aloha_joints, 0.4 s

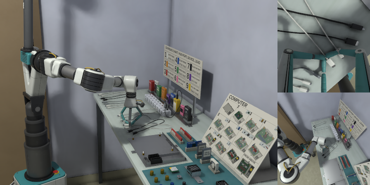R joints 96 86 -110 124 79 -75 -129, 430 -447 -21, 0 0 -100, -98 20 0, 2, tips 0 -1 167, 11 7 168, -8 5 166. Torso joints 292. Base. Camera -619 -1906 796, 57 76 -31, 80 -60 1
[1.676, 1.500, -1.911, 2.165, 1.385, -1.309, -2.251, 0.01, 0.000, -0.001, 0.167, 0.011, 0.007, 0.168, -0.008, 0.005, 0.166, 0.292, 0.000, 0.000, 0.000]

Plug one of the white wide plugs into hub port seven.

[1.708, 1.516, -1.868, 2.184, 1.427, -1.371, -2.259, 0.00, 0.000, 0.001, 0.166, 0.006, 0.003, 0.166, -0.007, 0.004, 0.166, 0.292, 0.000, 0.000, 0.000]
